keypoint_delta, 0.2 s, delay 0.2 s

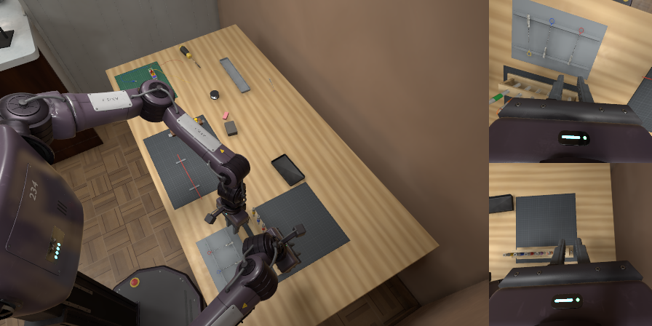R 100 896 294, 46 85 27, 51 0 -86, 20. L -86 1001 410, -6 99 -15, -63 7 77, 26. Base. Camera 1905, -4 83 55, 100 5 0

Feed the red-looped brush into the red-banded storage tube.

R500500499501500499501500499 L469539460520499535502505523 B500500500
